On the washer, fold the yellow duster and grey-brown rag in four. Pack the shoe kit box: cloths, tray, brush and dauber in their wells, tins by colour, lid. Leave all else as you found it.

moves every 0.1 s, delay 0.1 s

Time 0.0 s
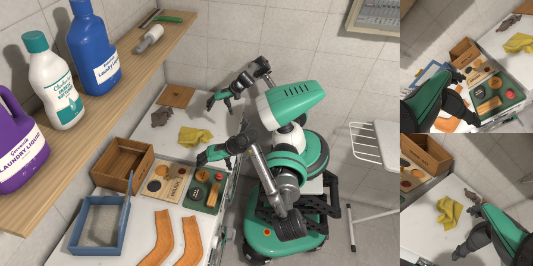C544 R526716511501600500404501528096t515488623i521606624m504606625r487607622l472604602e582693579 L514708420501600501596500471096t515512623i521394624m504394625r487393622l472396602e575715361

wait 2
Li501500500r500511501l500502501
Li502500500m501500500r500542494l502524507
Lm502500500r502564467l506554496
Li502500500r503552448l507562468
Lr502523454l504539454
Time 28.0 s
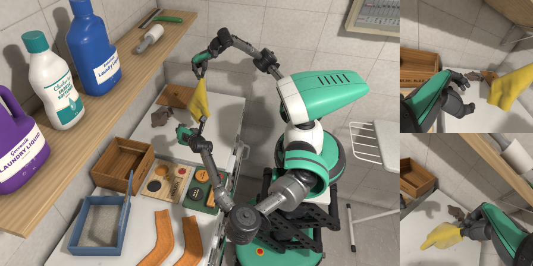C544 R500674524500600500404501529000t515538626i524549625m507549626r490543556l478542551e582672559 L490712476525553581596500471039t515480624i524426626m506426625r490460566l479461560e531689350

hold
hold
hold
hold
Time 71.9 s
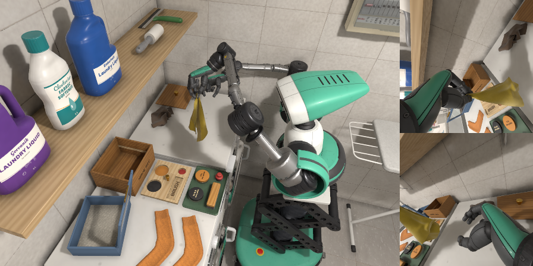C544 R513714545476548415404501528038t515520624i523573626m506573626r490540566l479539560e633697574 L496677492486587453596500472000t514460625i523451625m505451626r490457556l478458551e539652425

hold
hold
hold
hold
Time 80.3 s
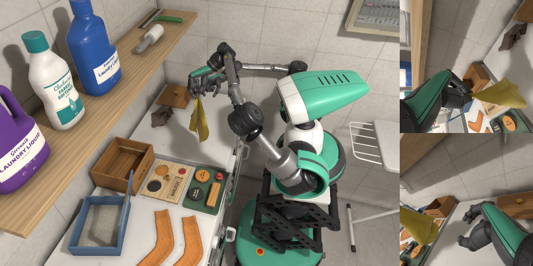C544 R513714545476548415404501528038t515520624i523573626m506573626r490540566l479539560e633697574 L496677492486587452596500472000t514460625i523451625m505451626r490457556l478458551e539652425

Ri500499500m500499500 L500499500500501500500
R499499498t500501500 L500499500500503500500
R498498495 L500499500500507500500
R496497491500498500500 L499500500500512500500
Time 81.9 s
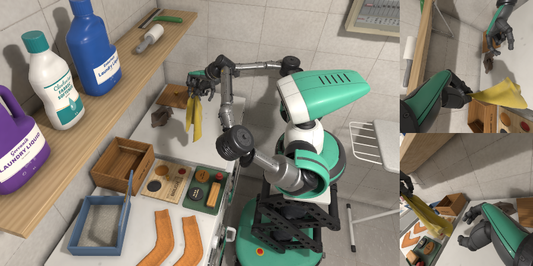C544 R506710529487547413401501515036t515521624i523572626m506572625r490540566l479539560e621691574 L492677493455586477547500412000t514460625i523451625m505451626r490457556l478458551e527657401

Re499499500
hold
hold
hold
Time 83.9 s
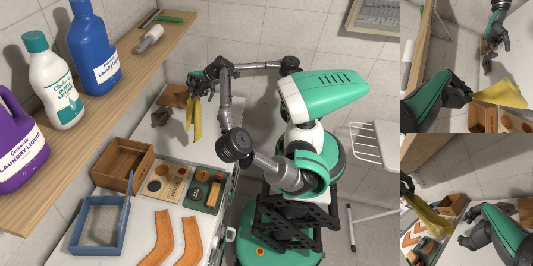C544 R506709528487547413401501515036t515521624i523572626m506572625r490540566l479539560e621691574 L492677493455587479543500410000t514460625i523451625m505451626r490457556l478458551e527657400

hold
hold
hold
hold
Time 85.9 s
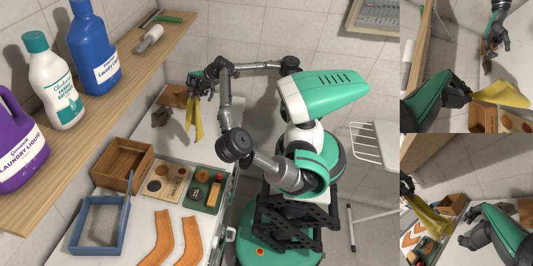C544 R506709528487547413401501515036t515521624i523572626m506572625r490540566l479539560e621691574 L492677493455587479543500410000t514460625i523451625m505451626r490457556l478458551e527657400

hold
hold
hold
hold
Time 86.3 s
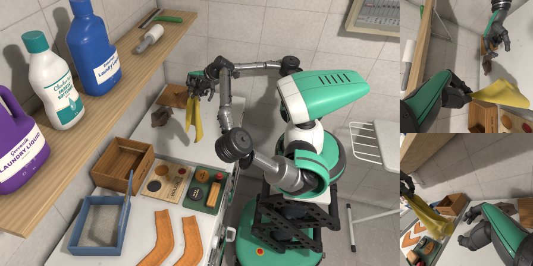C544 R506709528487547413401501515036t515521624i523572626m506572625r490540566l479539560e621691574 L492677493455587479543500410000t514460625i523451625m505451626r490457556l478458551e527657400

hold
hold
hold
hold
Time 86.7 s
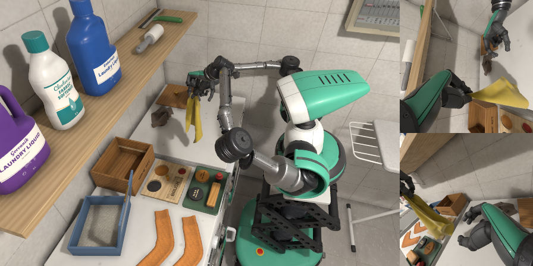C544 R506709528487547413401501515036t515521624i523572626m506572625r490540566l479539560e621691574 L492677493455587479543500410000t514460625i523451625m505451626r490457556l478458551e527657400

hold
hold
hold
hold
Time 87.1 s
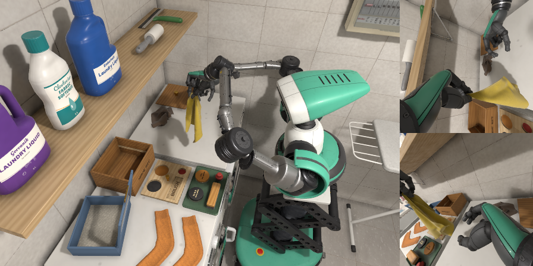C544 R506709528487547413401501515036t515521624i523572626m506572625r490540566l479539560e621691574 L492677493455587479543500410000t514460625i523451625m505451626r490457556l478458551e527657400

hold
hold
hold
hold
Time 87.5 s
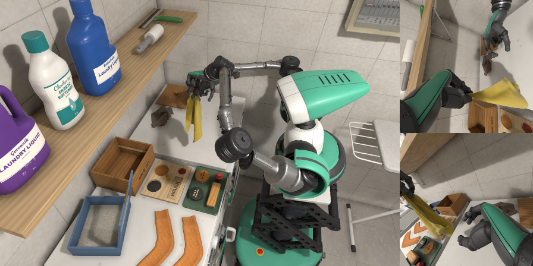C544 R506709528487547413401501515036t515521624i523572626m506572625r490540566l479539560e621691574 L492677493455587479543500410000t514460625i523451625m505451626r490457556l478458551e527657400

hold
hold
hold
hold
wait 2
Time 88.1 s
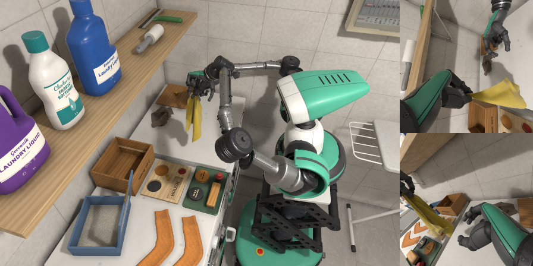C544 R506709528487547413401501515036t515521624i523572626m506572625r490540566l479539560e621691574 L492677493455587479543500410000t514460625i523451625m505451626r490457556l478458551e527657400

hold
hold
R499501495500498500500i500499500m500499500
R497503489500497500500t500505499i500497499m500497499l500500499
R494506481500494500500t500502500i500498500m500498500l500499500
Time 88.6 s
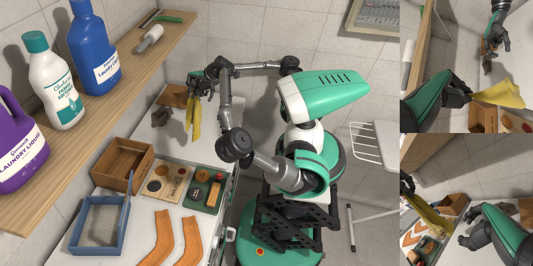C544 R506710527488547413401501513035t515521624i523572626m506571625r490540566l479539560e620690574 L493677493455587479543500410000t514460625i523451625m505451626r490457556l478458551e527657400

R492508474500492500500t500503500i500498500m500498500
R491510468500490500500t500506499i500496499m500497499r500501498l501500499e476501498
R491510466500491500500t500500501i501500500m500501500r500500501l501500500e474506497
R492509468500492500500t500499500i500501500m500501500r500500501e475509497
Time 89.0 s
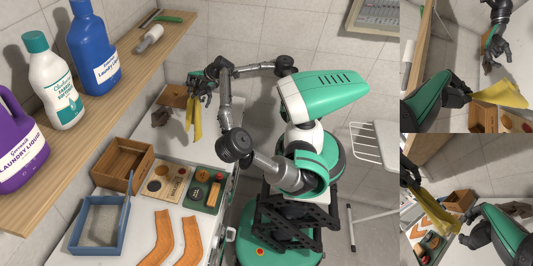C544 R503713517498547412400501502026t515527624i523568625m506568625r490540565l479539559e613690574 L492677493455587479543500410000t514460625i523451625m505451626r490457556l478458551e527657400

R494504470500494500500l500500501e480507497
R498502472500496500500e487504498
R500497475t500499500e490501498
R500493482
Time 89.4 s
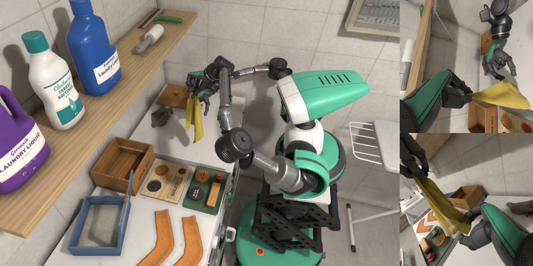C544 R501715505505547412400501494030t515524624i523570625m506570625r490540566l479539560e605692573 L492677493455587479543500410000t514460625i523451625m505451626r490457556l478458551e527658400

R501493487
R501495493
R501497497
hold
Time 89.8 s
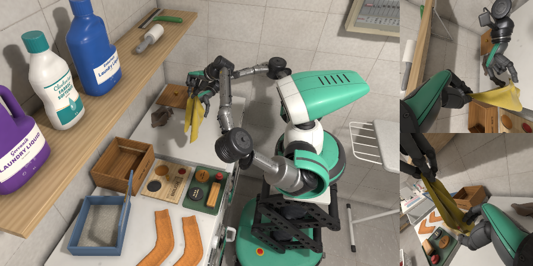C544 R501713500505547412400501494031t515524624i523570625m506570625r490540566l479539560e603692573 L492677493455587479543500410000t514460625i523451625m505451626r490457556l478458551e527657400

hold
hold
hold
hold
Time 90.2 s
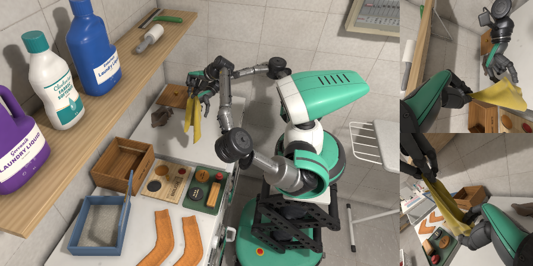C544 R501713500505547412400501494031t515524624i523570625m506570625r490540566l479539560e603691573 L492677493455587479543500410000t514460625i523451625m505451626r490457556l478458551e527658400

hold
hold
hold
hold
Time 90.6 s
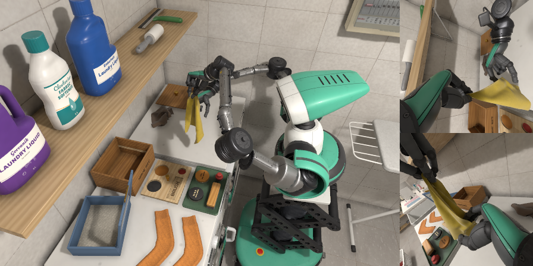C544 R501713500505547412400501495031t515524624i523570625m506570625r490540566l479539560e603691573 L492677493455587479543500410000t514460625i523451625m505451626r490457556l478458551e527658400

hold
hold
hold
hold
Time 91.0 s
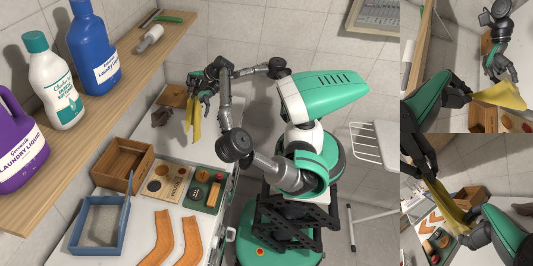C544 R501713500505547412400501495031t515524624i523570625m506570625r490540566l479539560e603691573 L492677493455587479543500410000t514460625i523451625m505451626r490457556l478458551e527658400

hold
hold
hold
hold
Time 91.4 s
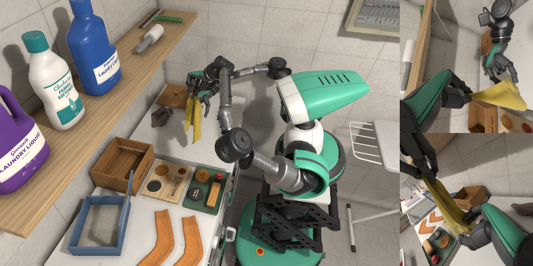C544 R501713500505547412400501495031t515524624i523570625m506570625r490540566l479539560e603691573 L492677493455587479543500410000t514460625i523451625m505451626r490457556l478458551e527658400

hold
hold
hold
hold
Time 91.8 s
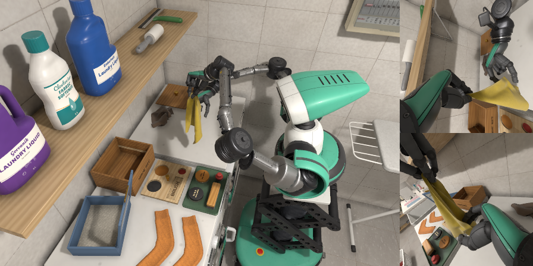C544 R501713500505547412400501495031t515524624i523570625m506570625r490540566l479539560e603691573 L492677493455587479543500410000t514460625i523451625m505451626r490457556l478458551e527658400

hold
hold
hold
hold
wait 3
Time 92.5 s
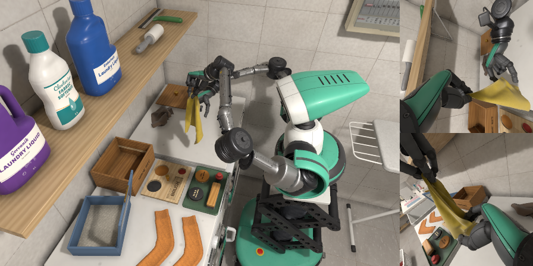C544 R501713500505547412400501495031t515524624i523570625m506570625r490540566l479539560e603691573 L492677493455587479543500410000t514460625i523451625m505451626r490457556l478458551e527658400

hold
hold
hold
hold
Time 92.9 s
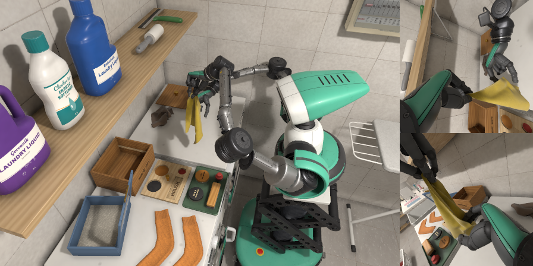C544 R501713500505547412400501495031t515524624i523570625m506570625r490540566l479539560e603691573 L492677493455587479543500410000t514460625i523451625m505451626r490457556l478458551e527658400

hold
hold
hold
hold
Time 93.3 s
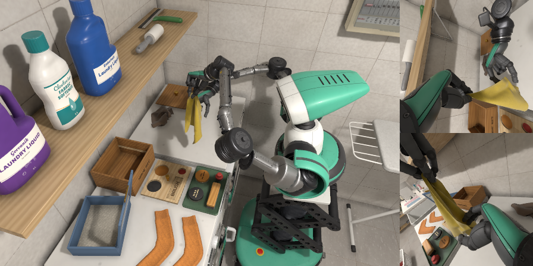C544 R501713500505547412400501495031t515524624i523570625m506570625r490540566l479539560e603691573 L492677493455587479543500410000t514460625i523451625m505451626r490457556l478458551e527658400

hold
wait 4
Rt500504500i500496500m500496500
hold
Rt500504500i500496500m500495500
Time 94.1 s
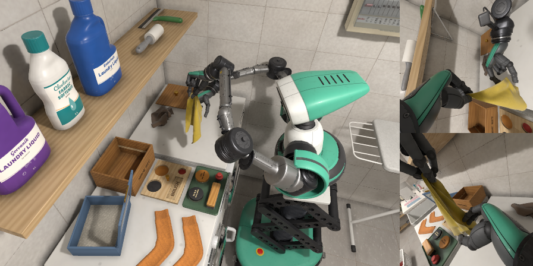C544 R501713500505547412400501495030t515524624i523569625m506569625r490540566l479539560e603691573 L492677493455587479543500410000t514460625i523451625m505451626r490457556l478458551e527658400

Rt500504500i500496500m500495500
Ri500496500
Rt500504500i500496500m500495500
Rt500503500i500495500m500495500
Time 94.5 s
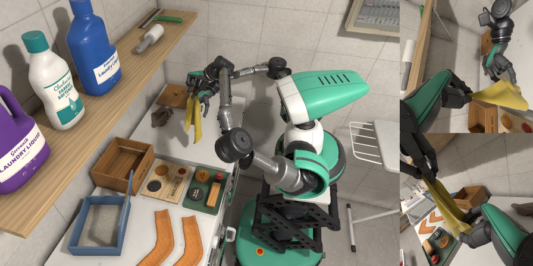C544 R501713500505547412400501494019t515529624i523563625m506563625r490540566l479539560e603691573 L492677493455587479543500410000t514460625i523451625m505451626r490457556l478458551e527658400

Rt500504500i500495500m500495500
Rt500504500i500495500m500495500
Rt500504500i500495500m500495500
Rt500504500i500495500m500495500
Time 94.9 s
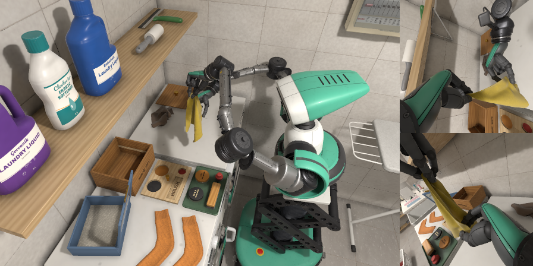C544 R501713500505547412400501495009t515534624i524558625m506557625r490540566l479539560e603691573 L492677493455587479543500410000t514460625i523451625m505451626r490457556l478458551e527658400

Rt500504500i500495500m500495500
Rt500504500i500495500m500495500
Rt499504500i500495499m500495500
Rt499504500i500494499m500496500
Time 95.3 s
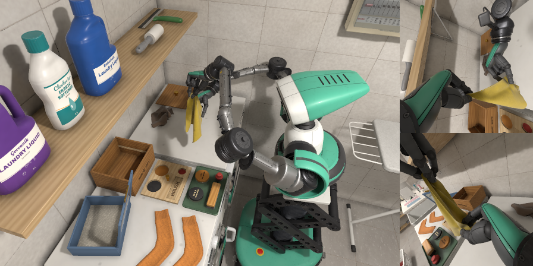C544 R501713500505547412400501495000t516538624i524552626m506551625r490540566l479539560e603691573 L492677493455587479543500410000t514460625i523451625m505451626r490457556l478458551e527658400

Rt500506500
Rt500507499
Rt500506498i499499500m500496498
Rt501512496i498495498m499493496r500500498l500500498
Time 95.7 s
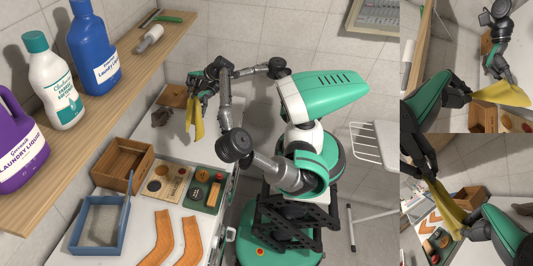C544 R501713500505547412400501495000t515539626i525549625m506550627r490540566l479539560e603691573 L492677493455587479543500410000t514460625i523451625m505451626r490457556l478458551e527658400

Rt501517494i497493497m499490495r500500497
Rt502519493i497492497m499490495l501500497
Rr500500497
Rr500500497l501501497
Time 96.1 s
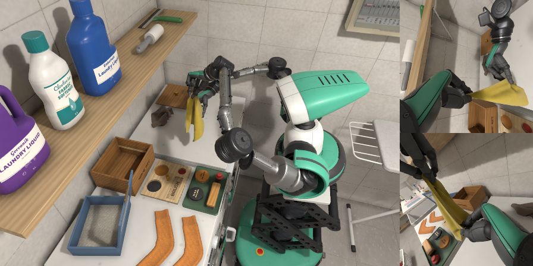C544 R501713500505547412400501495000t515539625i524547625m507549627r490540564l479539558e603691573 L492677493455587479543500410000t514460625i523451625m505451626r490457556l478458551e527658400

Rr500500497
Rr500500497l500500498
Rr500500497l500500498
Rl500500498
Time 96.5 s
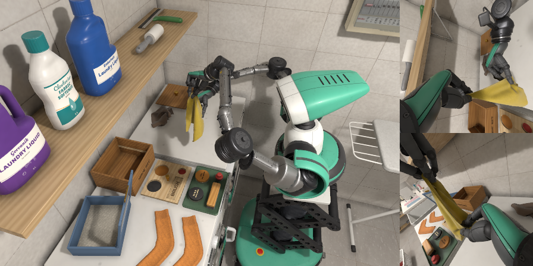C544 R501713500505547412400501495000t516539625i524548625m508549627r490540560l479540555e603691573 L492677493455587479543500410000t514460625i523451625m505451626r490457556l478458551e527658400

Rr500501498l500501498
Rl500501498
Rr499501498
Rr499501499l500501499
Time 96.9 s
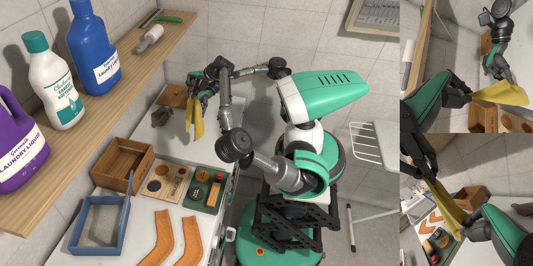C544 R501713500505547412400501495000t516539625i524548625m508549627r491541558l479540552e603691573 L492677493455587479543500410000t514460625i523451625m505451626r490457556l478458551e527658400

R501499501501500500500 L501500499
R504498504504501500500r500502499 L502503498502497498500
R507496510509503499500 L504507496506492495500
R513493517515505498500 L506513493510486491500
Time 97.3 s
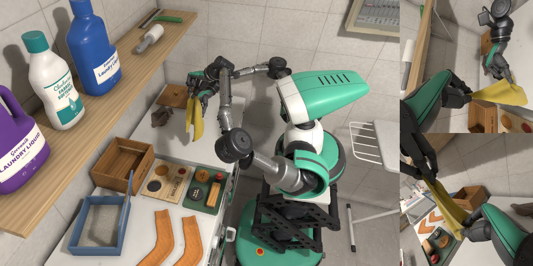C544 R502713501505549413400501495000t516539625i524548625m508549627r490542557l478541551e604691573 L493677493456587479544501410000t514460625i523451625m505451626r490457556l478458551e527658399

R516490523520507498500 L508518490513482489500e496506486
R519489525524509498500 L510522488516478487500e496507482
R519488525526510497500 L511523489517476486500e496508482
R517487522526510497500 L512525491517476485500
